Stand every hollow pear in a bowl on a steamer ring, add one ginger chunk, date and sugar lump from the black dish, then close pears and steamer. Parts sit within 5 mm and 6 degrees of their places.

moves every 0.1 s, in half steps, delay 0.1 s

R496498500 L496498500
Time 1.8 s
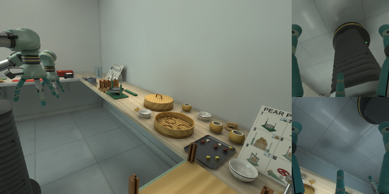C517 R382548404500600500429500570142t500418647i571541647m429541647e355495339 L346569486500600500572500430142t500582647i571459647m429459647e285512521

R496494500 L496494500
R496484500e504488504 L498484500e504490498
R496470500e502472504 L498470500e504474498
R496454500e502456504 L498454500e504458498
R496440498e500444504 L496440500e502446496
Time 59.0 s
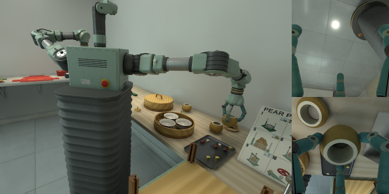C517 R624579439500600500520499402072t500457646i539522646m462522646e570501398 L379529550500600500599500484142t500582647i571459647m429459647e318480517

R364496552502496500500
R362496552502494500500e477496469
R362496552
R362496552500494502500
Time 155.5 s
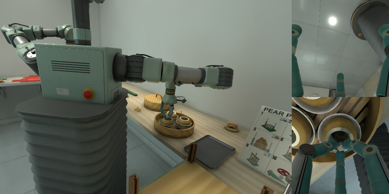C517 R540590458500600500430500428012t500485646i511507647m488507647e582517403 L377528502500600500599500484142t500582647i571459647m429459647e316480469

hold
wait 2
Rt500501499i499499499m501499499
Rt500500501i499500500m501500500
Rt500499500i501501500m499501500
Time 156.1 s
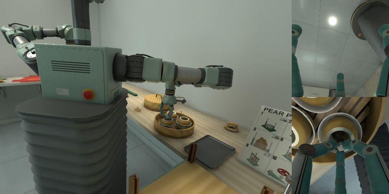C517 R540590458500600500430500428013t500484646i512507647m487508647e582517403 L377528502500600500599500484142t500582647i571459647m429459647e316480469

Rt500497500i503502500m497501500
Rt500497500i503502500m497502500
Ri504502500m497502500
Rt500499500m498501500
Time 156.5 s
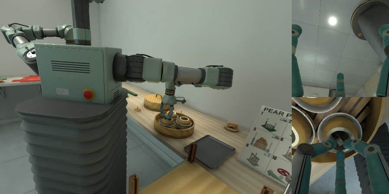C517 R540590458500600500430500428019t500482646i514508647m485509647e582517403 L377528502500600500599500484142t500582647i571459647m429459647e316480469

Ri502501500
hold
hold
R502490496
R506482492t500497500i503501500m498501500
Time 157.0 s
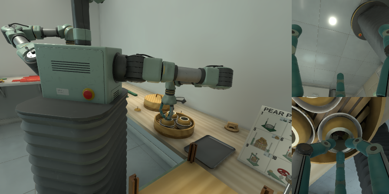C517 R540590458500600500430500428022t500481646i517510647m483510647e582517403 L377528502500600500599500484142t500582647i571459647m429459647e316480469

R523466479
R540456460i502501500m498501500
R563458435
R578466413
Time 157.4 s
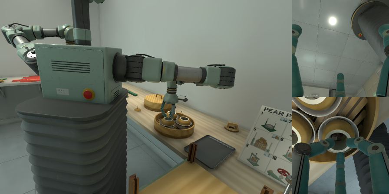C517 R544586455500600500430500428027t500478646i519510647m482511647e582513394 L377528502500600500599500484142t500582647i571459647m429459647e316480469

R584480394
R581490380
R571494373
R558500365e444462354
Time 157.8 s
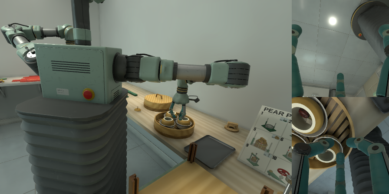C517 R557583439500600500430500428027t500478646i519511647m481511647e578507370 L377528502500600500599500484142t500582647i571459647m429459647e316480469

R544512360e436464363
R530530361e433472375
R519558373500500498500e442484404
R507582396
